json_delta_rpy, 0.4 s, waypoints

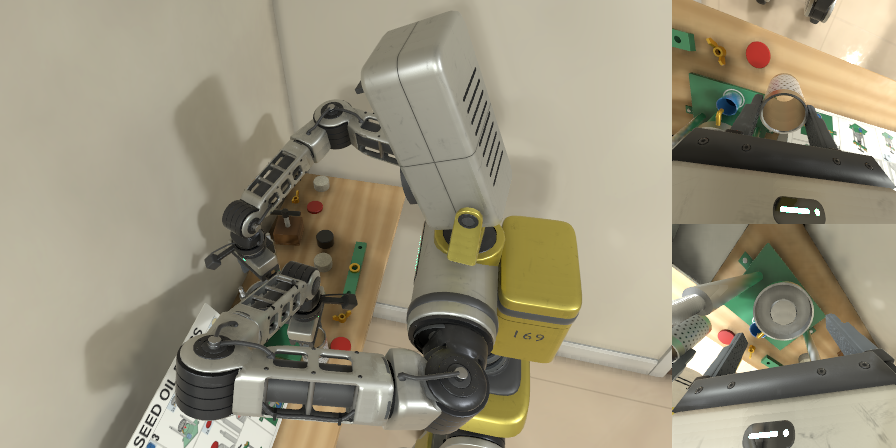R 462 -69 154, 0 0 -100, 84 -54 0, 110. L 312 41 139, -1 0 -100, -5 100 0, 57. Base. Camera 79 511 1049, 21 -64 -74, -97 -24 -7

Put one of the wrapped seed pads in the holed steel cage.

{"right": {"position": {"x": 0.7, "y": -64.4, "z": 28.7}, "rotation": {"roll": 0.0, "pitch": -0.1, "yaw": 2.6}, "grip": 0.65}, "left": {"position": {"x": 46.1, "y": -42.5, "z": 44.0}, "rotation": {"roll": -0.3, "pitch": -0.1, "yaw": 9.1}, "grip": 0.44}, "base": {"forward": -0.3, "left": 0.0, "turn_left": 0.0}}
